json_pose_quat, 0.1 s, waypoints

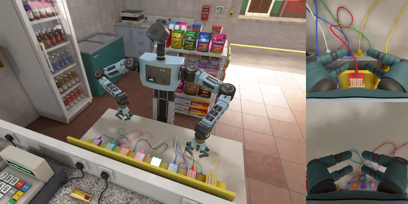R 311 -213 95, 0 0 -100, -2 100 0, 18, tips 19 -17 109, 19 17 109, -19 17 109, -19 -17 109. L 479 381 140, 2 0 -100, 1 100 0, 37, tips 19 26 111, 19 -26 111, -19 -26 111, -19 26 111. Base. Camera 1144 341 1013, -75 -27 -61, -35 94 0
{"right": {"position": [0.311, -0.213, 0.095], "rotation": [0.000, 0.011, -1.000, 0.002], "gripper": 0.018, "thumb": [0.019, -0.017, 0.109], "index": [0.019, 0.017, 0.109], "middle": [-0.019, 0.017, 0.109], "ring": [-0.019, -0.017, 0.109]}, "left": {"position": [0.479, 0.381, 0.140], "rotation": [0.009, 0.006, 1.000, 0.000], "gripper": 0.037, "thumb": [0.019, 0.026, 0.111], "index": [0.019, -0.026, 0.111], "middle": [-0.019, -0.026, 0.111], "ring": [-0.019, 0.026, 0.111]}, "base": [0.000, 0.000, 0.000]}

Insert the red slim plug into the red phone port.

{"right": {"rotation": [0.000, 0.011, -1.000, -0.002], "thumb": [0.019, -0.018, 0.109]}, "left": {"position": [0.387, 0.381, 0.157], "rotation": [0.004, 0.010, 1.000, 0.000], "thumb": [0.019, 0.027, 0.111], "index": [0.019, -0.027, 0.111], "ring": [-0.019, 0.027, 0.111]}}
